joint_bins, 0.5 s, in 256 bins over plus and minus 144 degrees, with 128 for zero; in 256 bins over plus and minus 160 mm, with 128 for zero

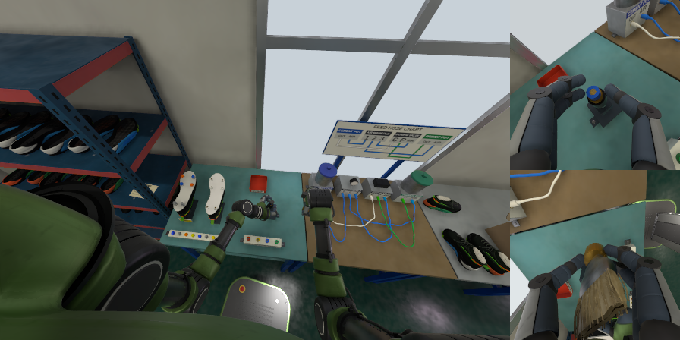R joints -14 2 106 -9 -69 -168, 527 -124 240, 0 -1 -100, -100 -3 0, 25, tips 0 -22 145, 12 21 147, -12 20 146. L joints -10 -7 92 47 -63 27, 544 49 172, 78 -26 -57, -50 -80 -32, 27, tips 0 23 146, 12 -22 147, -12 -22 147. Torso joints 825. Base. Camera 106 20 1023, 59 17 -79, 27 -96 0

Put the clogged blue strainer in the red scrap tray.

128 128 128 128 128 128 21 128 128 128 128 128 128 128 128 128 129 128 128 129 126 126 35 128 124 128 128 132 128 128 132 128 128 128 128 128
